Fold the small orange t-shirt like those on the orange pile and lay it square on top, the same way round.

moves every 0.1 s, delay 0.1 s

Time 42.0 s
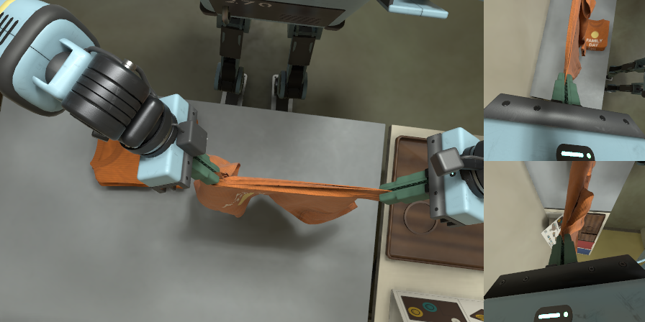C584 R491669262548582468502535594003e406651322 L551669256440578481510531595003e636650318

hold
R499502499500500500500 L500497500499499498500
R502505499501500497500 L498493500498499497500e495496498
R504508499502499494500 L494488501497498495500e491494495
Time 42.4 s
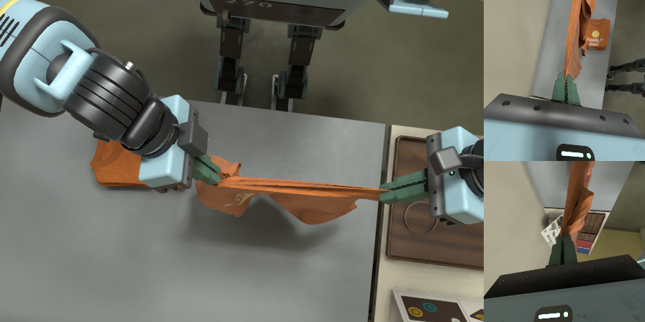C584 R492669262549581469502535594003e405651322 L551668256441579480510531594003e635649318

R507511498502498492500 L491484501497497493500e487491494
R511513498502498489500 L488479501496497491500e482488493
R513515498503498487500 L486477501495496491500e479488491
R514515498503497487500 L485476501494496491500e476488489
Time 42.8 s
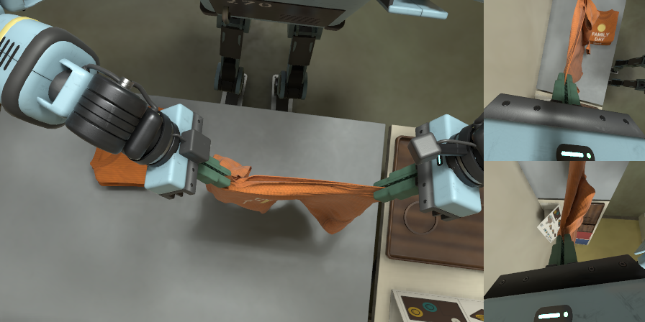C584 R496675261561574473505531595003e403657320 L547660256452584474510535593003e630645315

R515514498502497487500 L486475502494496490500e474487490
R514513499502497488500 L487479502495497491500e475488492
R511511499502497490500 L488482502496497493500e477490493
R508508499502498492500 L491486501497498495500e482493495
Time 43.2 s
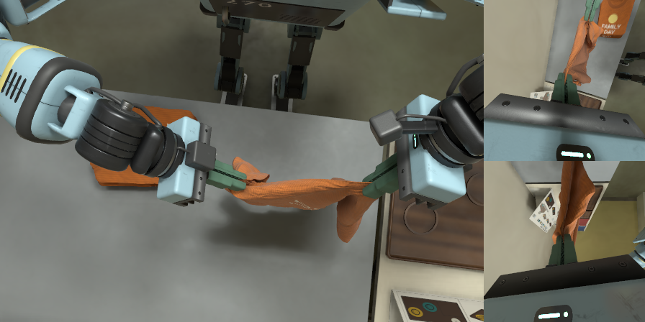C584 R502681261575562479505527596003e400666317 L541650257465587465510541591003e619640311

R506506499501499494500 L495490500498499496500e487495497
L498495500e493497498
Le498499499
hold
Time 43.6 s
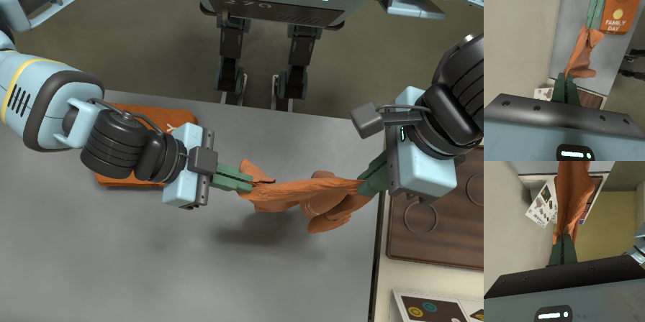C584 R504682260580557481505525597003e400670316 L539646257470588462510542590003e613638309

R500501500501500500500
L500499500
hold
hold
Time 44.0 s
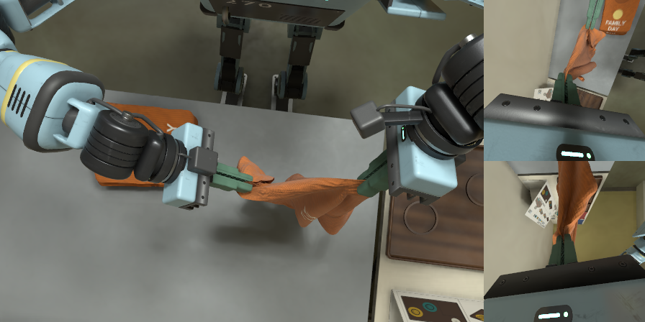C584 R504683260580557481505524597003e400670315 L539647257470588462510542590003e613638309

hold
hold
hold
hold
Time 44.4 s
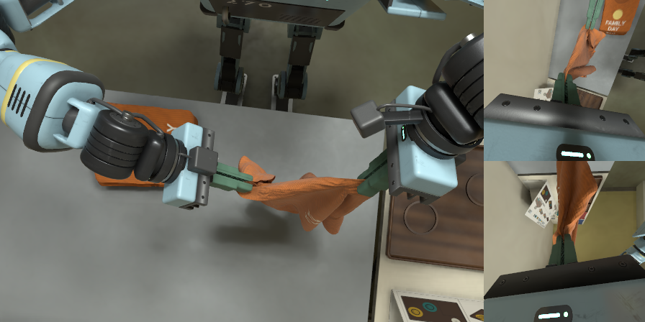C584 R504683260580557481505524597003e400670315 L539647257470588462510542590003e613638309

hold
hold
R500501500500500500517
hold
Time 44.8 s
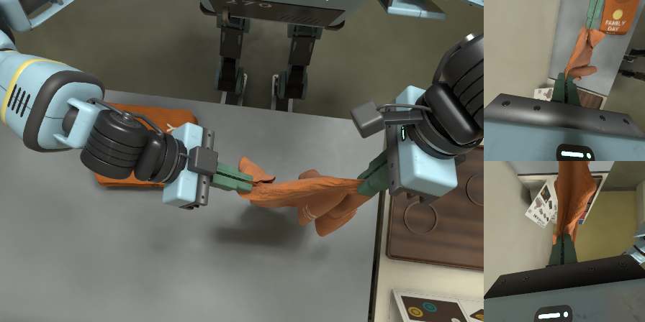C584 R504683260580557481505524597003e400670315 L539647257470588462510542590003e613638309

hold
hold
R500499500500500500520
hold
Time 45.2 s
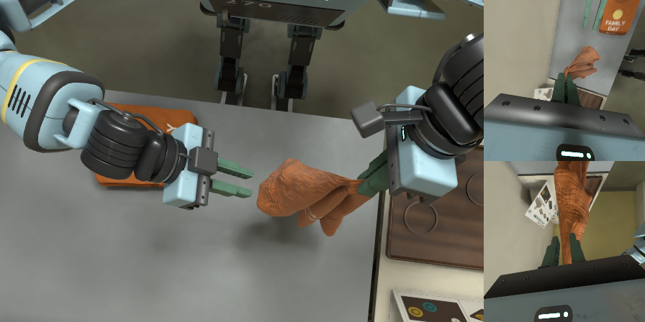C584 R504683260580557481505524597027e400671315 L539646257470588462510542590003e613638309

hold
hold
hold
hold
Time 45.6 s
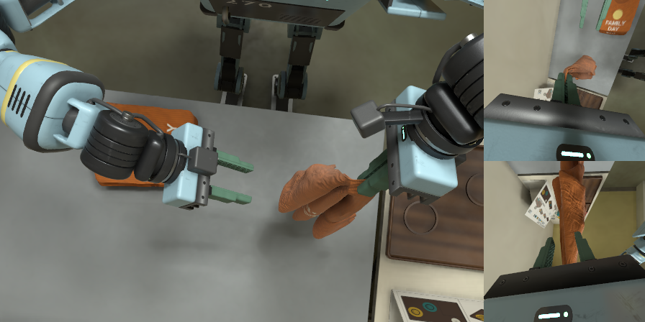C584 R504683260580557481505524597040e400670315 L539646257470588462510542590003e613638309

hold
hold
hold
hold
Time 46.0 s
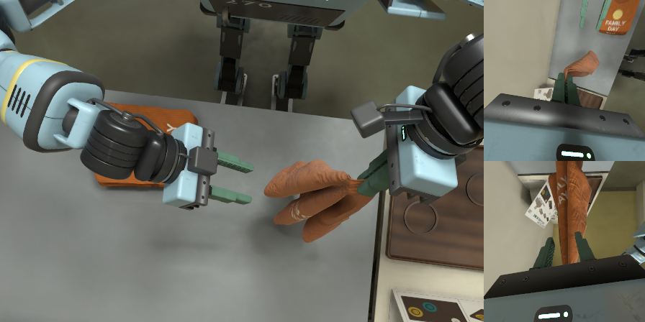C584 R504683260580557481505524597040e400670315 L539647257470588462510542590003e613638309

hold
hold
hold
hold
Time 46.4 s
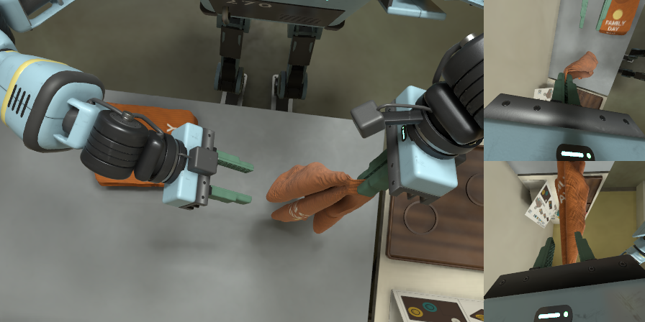C584 R504683260580557481505524597040e400670315 L539647257470588462510542590003e613638309

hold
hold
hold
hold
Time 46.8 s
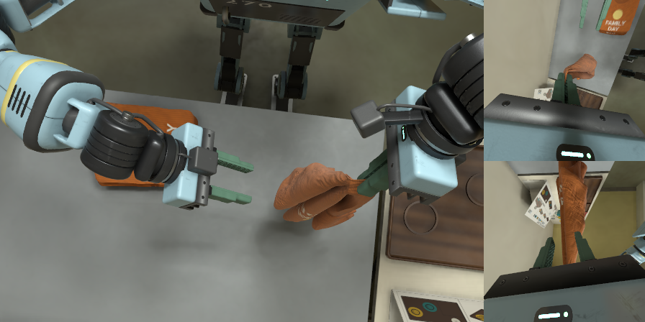C584 R504683260580557481505524597040e400670315 L539647257470588462510542590003e613638309

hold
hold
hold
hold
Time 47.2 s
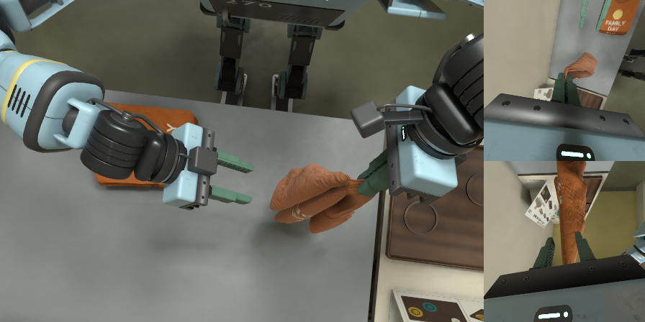C584 R504683260580557481505524597040e400670315 L539647257470588462510542590003e613638309

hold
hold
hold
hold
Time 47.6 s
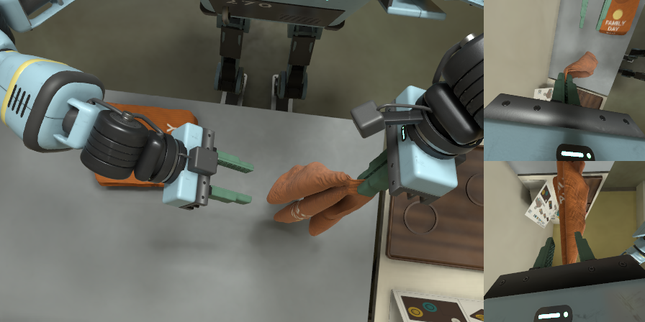C584 R504683260580557481505524597040e400670315 L539647257470588462510542590003e613638309

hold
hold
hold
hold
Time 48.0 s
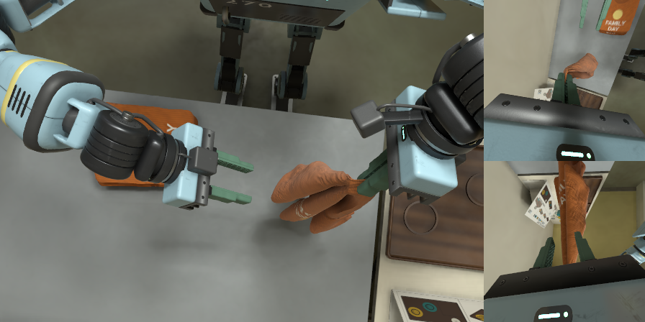C584 R504683260580557481505524597040e400670315 L539647257470588462510542590003e613638309

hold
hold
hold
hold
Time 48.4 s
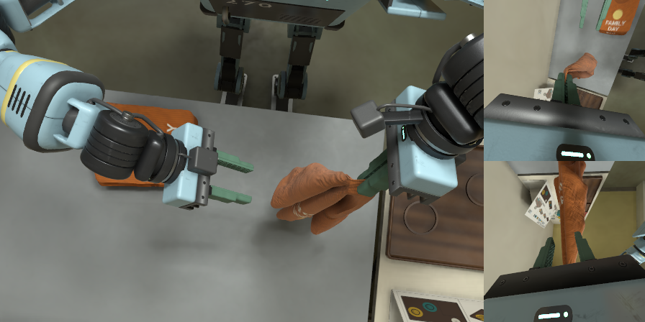C584 R504683260580557481505524597040e400670315 L539647257470588462510542590003e613638309

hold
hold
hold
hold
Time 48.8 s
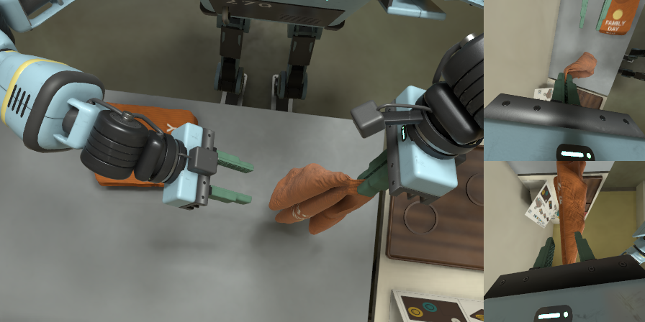C584 R504683260580557481505524597040e400670315 L539647257470588462510542590003e613638309

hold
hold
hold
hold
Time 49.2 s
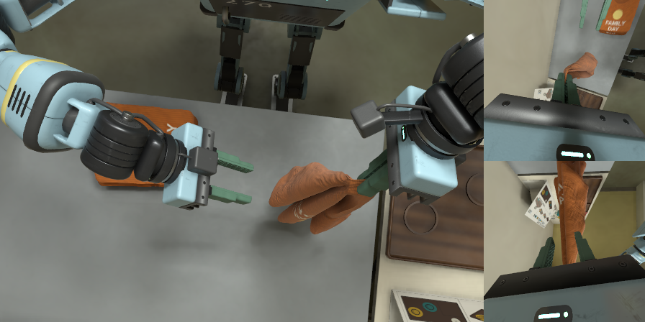C584 R504683260580557481505524597040e400670315 L539647257470588462510542590003e613638309

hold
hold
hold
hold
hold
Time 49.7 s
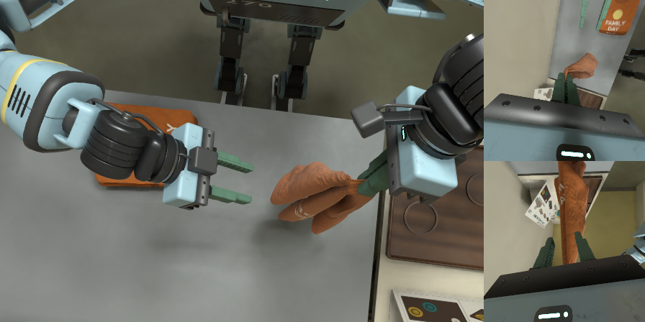C584 R504683260580557481505524597040e400670315 L539647257470588462510542590003e613638309

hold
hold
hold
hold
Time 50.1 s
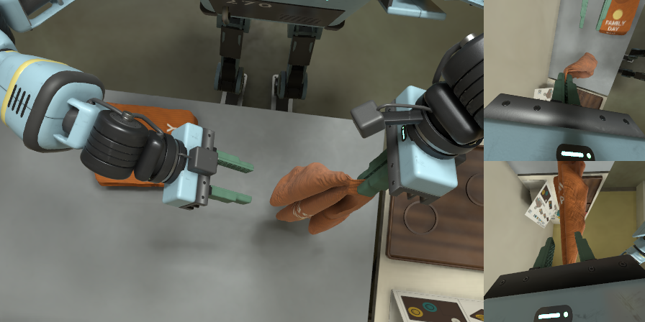C584 R504683260580557481505524597040e400670315 L539647257470588462510542590003e613638309

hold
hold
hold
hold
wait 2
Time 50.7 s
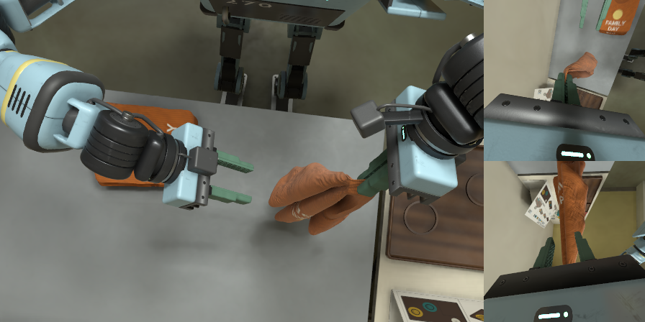C584 R504683260580557481505524597040e400670315 L539647257470588462510542590003e613638309

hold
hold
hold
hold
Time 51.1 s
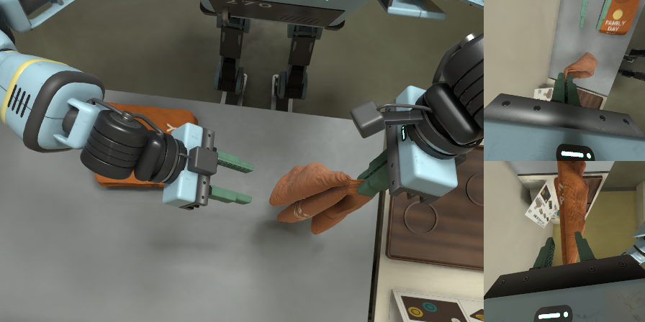C584 R504683260580557481505524597040e400670315 L539647257470588462510542590003e613638309

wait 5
R500501501498499500500 L500500500500499500500
R499502501495497501500 L500500500500498501500e500503496
R497502500492495501500 L499500500501496501500
R497503500489494501503 L500500500502495502500
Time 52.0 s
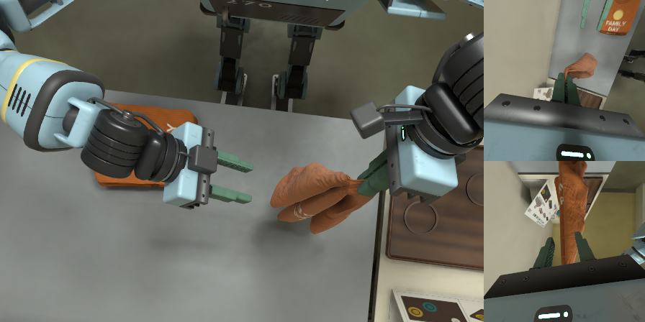C584 R504683260580557481503528596040e399671316 L539647257470588462508542590003e613638309

R497504501487492501500 L500500500502495502500
R496503501486491501500 L500499500502494502500
R496504501485491501500 L499499500502494502500
R496504501485491502500 L499500500502494503500
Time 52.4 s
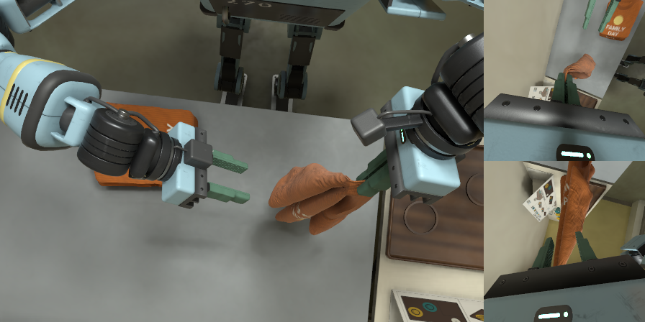C584 R502684261581555480492545589043e397675316 L539647257471588463499539592003e613638308

R496505501485491502500 L500500500502493503500
R497505501485491501500 L500499501502493503500e500502498
R497505501485491501500 L500500501502494503500
R496504501485491502503 L500500500502494502500
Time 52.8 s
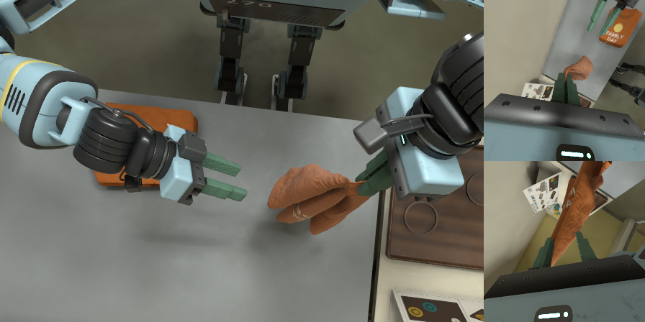C584 R501686261583551479479564574043e395680317 L539646257470588462489536593003e613638308

R497504501485491502500 L500500500502493502500
R497504502486491501500 L499500500502493503500
R497505502486491501500 L499500500503494503500
R497505501485491501500 L500499500503494503500
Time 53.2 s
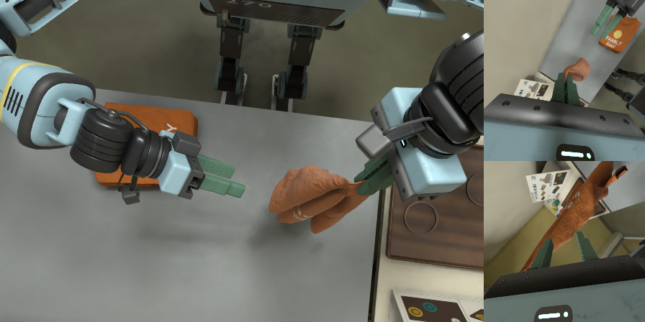C584 R499688262585548479469578554046e393684318 L538647257471588462478532592003e612638308

R497505500485491501500 L500500500502493502500
R497505501485491502503 L500500500502493502500
R498505502485491502500e497507503 L500500500502494503500
R498505502485491501500 L500499500502494503500
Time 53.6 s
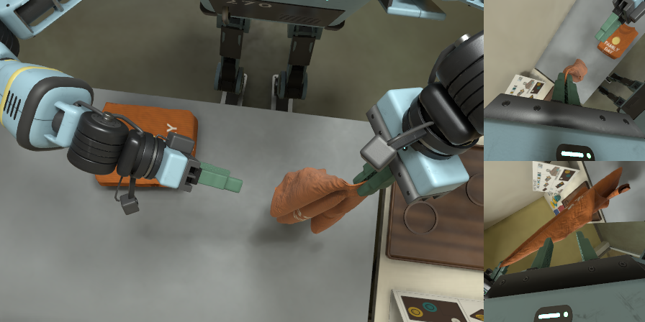C584 R498691262587546480461587530049e392690319 L538647257471588463468528591003e612638308

R498505501485491501500 L500500500502493503500
R498506501485491502500 L500501500503493503500e499502498
R498505501485492502500 L500500500503494502500
R499505501485492501503 L500500500502494502500
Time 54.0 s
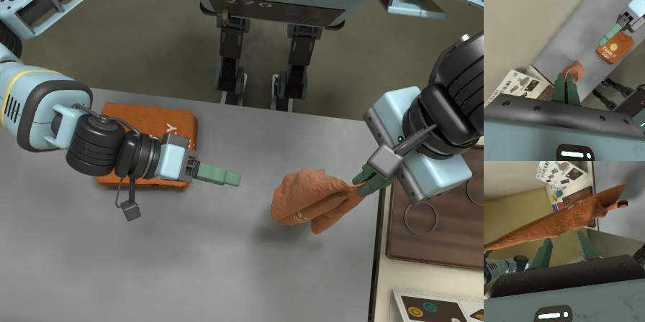C584 R497693262588543482457590504049e391694319 L538647257471588463458523588003e612638308

R499504501485492501500 L500498501502493503500
R498506501484493501500 L500499500503492504500
R498506501483494501500 L500500500503491504500
R499505500484494500500 L500500500503491503500
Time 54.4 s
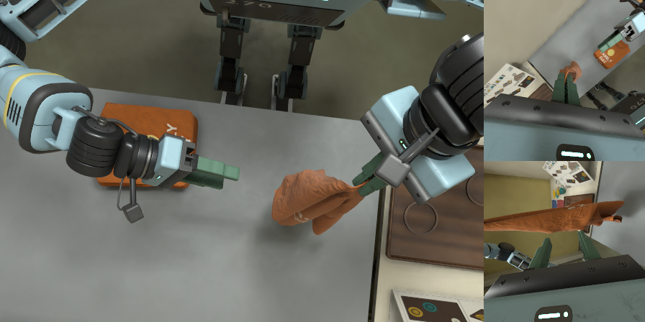C584 R496695263590540482456587477052e390698320 L538646257471588464449517584003e612638309

R499505500484494500500 L500500500503492503500
R498506501484494501503 L500500500504492503500
R498506501483495501500 L500500500504492503500
R499506500483495501500 L500499500503492503500e499501498
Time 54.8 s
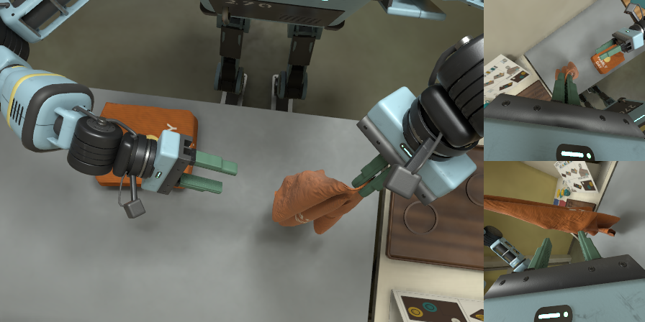C584 R495698263591536481459578453055e389703321 L538647257471589465437510577003e611637309

R499506500484494501500 L500500500503492503500
R499506501484494501500 L500500500503491503500
R499506501484494500500 L500500500503491503500
R499506501483494500500 L500499500503492503500
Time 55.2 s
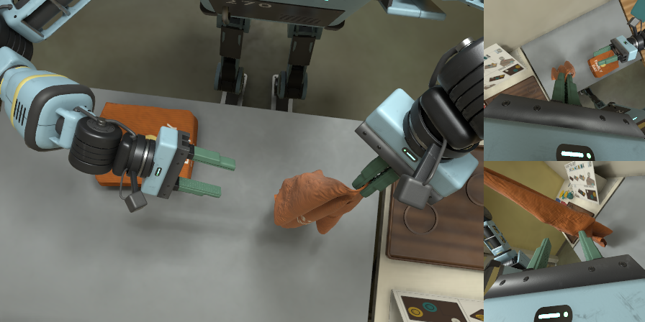C584 R495700263592532480463563431055e389708323 L538647257471589465428504569003e611637309

R499506501483494501500 L500500500503492503500
R500506501484494501503 L500500500503492503500
R500506501484494500500 L500500500503492503500
R499506501483494500500 L500500500503491503500
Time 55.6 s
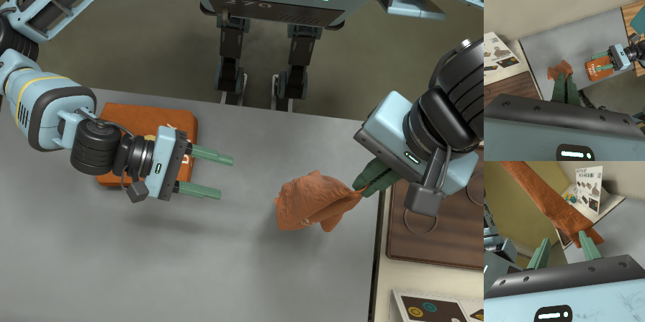C584 R494703264594528481470543415055e389714324 L538647257472590466420497560003e611637309

R499507501483494501500e501509503 L500500500503491504500
R500507501484494501504 L500499500503492504500e500501498
R500507501484494501500 L500499500503492503500
R500507500484494501500 L500501500503492503500
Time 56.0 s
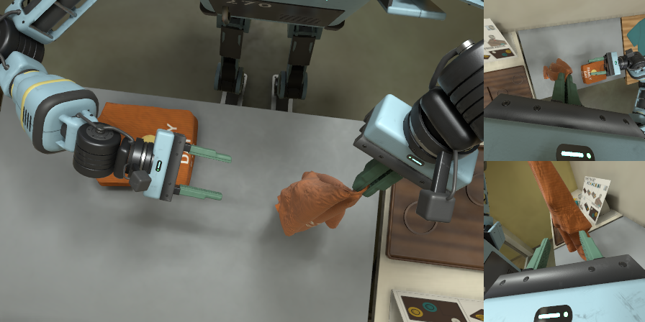C584 R494706264596524483478519404059e390719326 L538646257471590466413490549003e611637309

R500506500485495500500 L500500500503493503500
R500505501487496500500 L500499500503494502500
R500504501491497501500 L500500500502495502500
R500503500494498501500 L500500500501496501500
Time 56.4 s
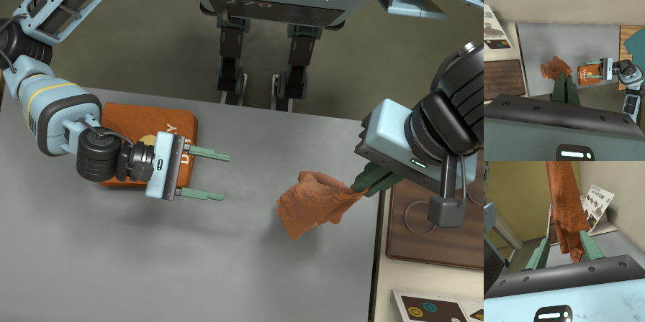C584 R494708264597521485485497401059e392724326 L538646257471590467409485539003e610637309

R500501500497499500500
R500500500499499500500
hold
hold
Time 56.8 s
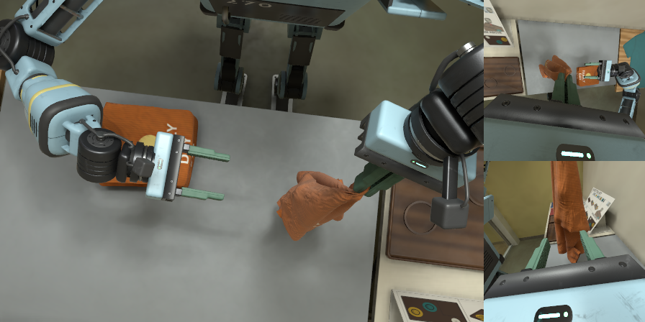C584 R494709264597521486488491401059e392725326 L538647257471590467408484535003e610636309

hold
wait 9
L500500500501498501500
L499500500501495502500
L499500500502492503500
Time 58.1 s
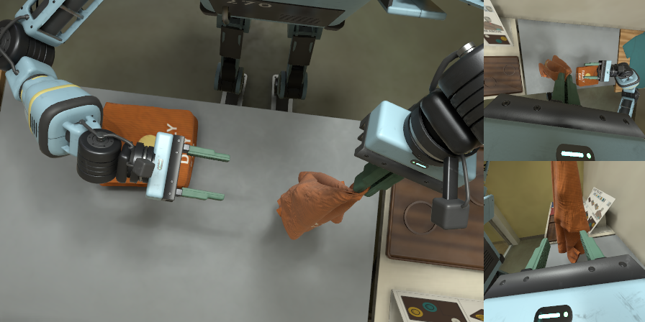C584 R494709264597521486488491401059e392725326 L538647257471590467407482533003e610636309

L499500501503490504500e501503497
L499501501504488505500e501506494
L500501500505486505500
L500501500505486505500
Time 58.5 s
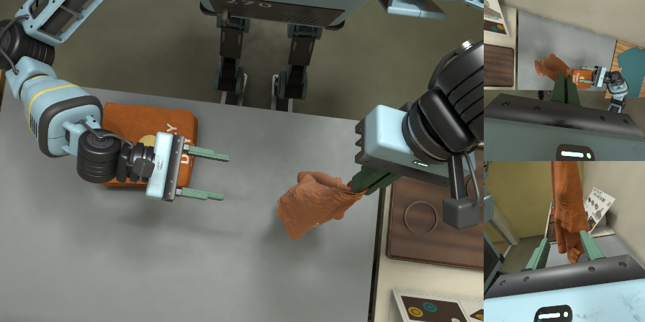C584 R494709264597521486488491401059e392725326 L538647257471590467405475517003e611637308

L499500501504486505500
L499501500504485505500
L499501500505485505500
L499501500505486506500e500502497
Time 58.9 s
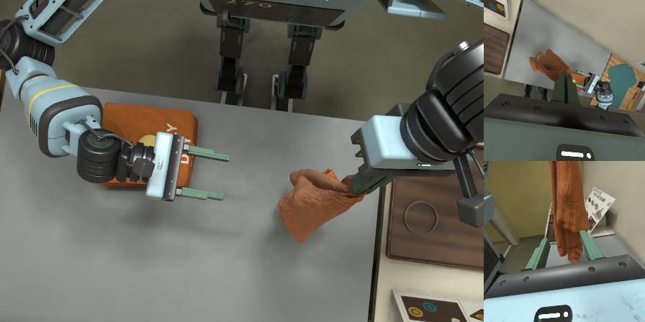C584 R494709264597521486488491401059e392725326 L538647257471590467406467494003e611637309

L499501500504486506500e500505493
L499501500504486505500
L499500500505486505500
L499500501505486505500
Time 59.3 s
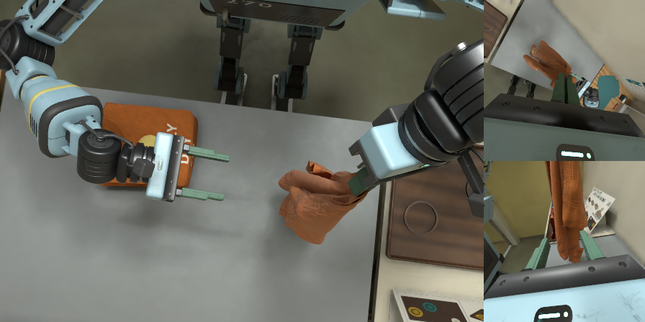C584 R494709264597521486488491401059e392725326 L537648257471590467412461472003e611638307

L499501500504485505500
L499501500504485505500
L499500500505486506500e500501499
L499500501505486506500e500504495
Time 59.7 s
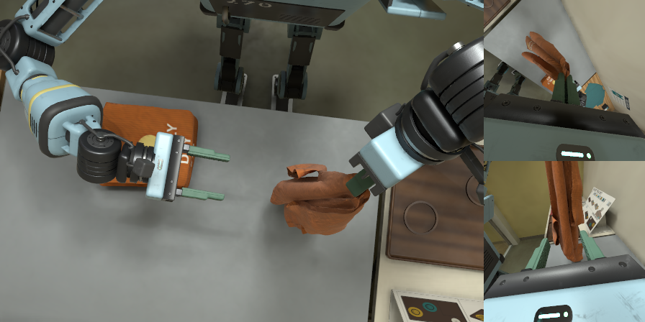C584 R494709264597521486488491401059e392725326 L537648257471590466425457450003e611637308

L500501500505486505500
L499501500504486505500
L499501500504486505500
L499500500505486505500
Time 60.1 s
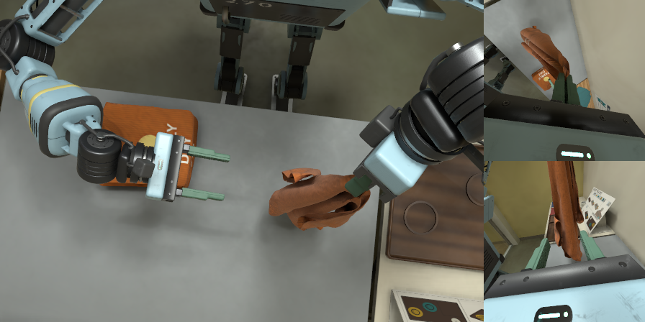C584 R494709264597521486488491401059e392725326 L536649257471589466441455433003e611638307

L499501500505486505500
L499501500504487505500
L500500500503489504500e500502498
L500500501503491503500
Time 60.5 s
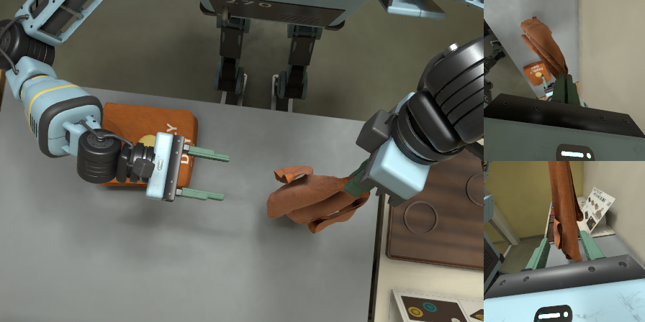C584 R494709264597521486488491401059e392725326 L536649257470589466459456420003e611637308

L500501500502494502500e500504496
hold
hold
hold
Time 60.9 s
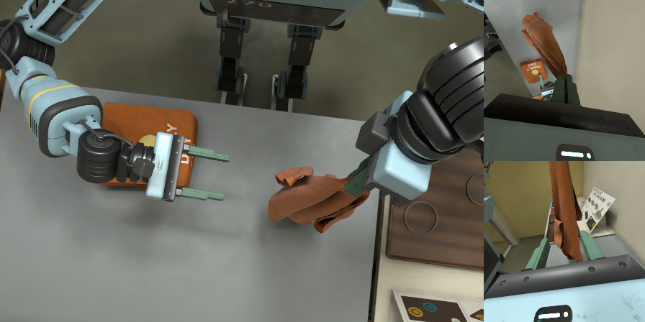C584 R494709264597521486488491401059e392725326 L536649257471589466466457416003e611639306

hold
hold
L500500500500499500500
hold
hold
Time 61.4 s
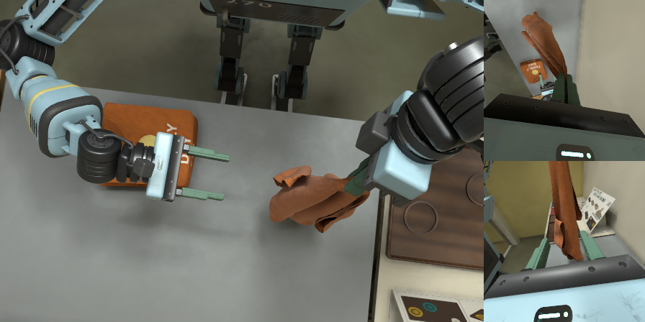C584 R494709264597521486488491401059e392725326 L536649257471589466466457416003e611639307

hold
hold
hold
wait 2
R500501501500500499500 L500499500500502500500
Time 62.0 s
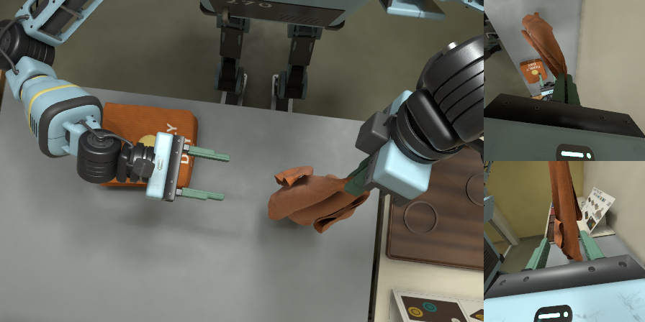C584 R494709264597521486488491401059e392725326 L536649257471589466467457416003e611639307

R501502501500500499503 L500499500499504499500
R502504500500500499500 L500499500498505498500
R502505501500500498500 L500499500498507498500
R502506501 L500499500497509497500
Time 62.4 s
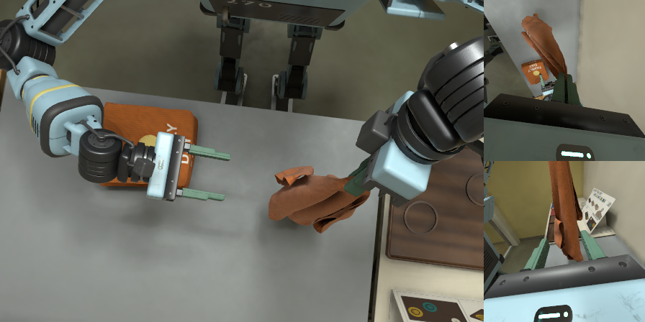C584 R494710264597519486488491401062e392726327 L536649257471589466462457418003e610639306

R503506501500499498500 L500498500497510496500
R503506501500499498500 L500498500497510496500
R503507501501500498500 L500499500497510496500
R503507501501500498500 L500498500496511496500
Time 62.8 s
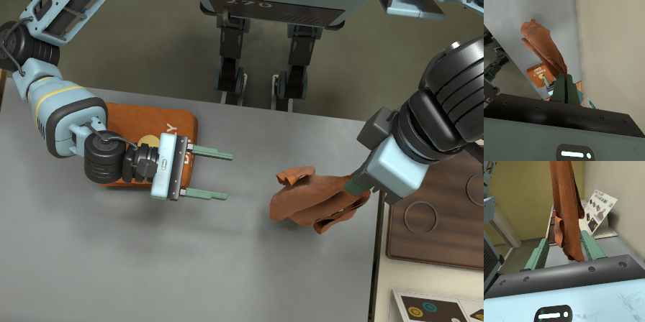C584 R495713265598516487488492401062e393729327 L536648257471590467448456427003e610639305

R503507502500500497500 L499498500496511496500
R503507501500500497500 L499498500497511497500
R503507501500499498503 L500499500497511497500
R503507501500499498500 L501499500496511496500
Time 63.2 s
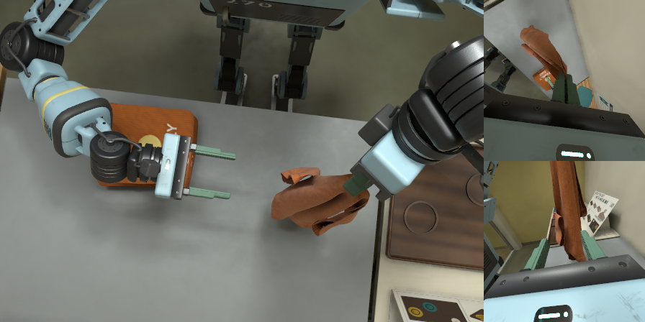C584 R497716265598513487488493401062e394732329 L536648257470590467434456439003e609640305

R503507501500500498500 L501498500496510496500
R502507501501500498500 L500498501497510496500
R502507502501500498500 L499498501497511496500
R502506501500500498500 L499499500497510497500
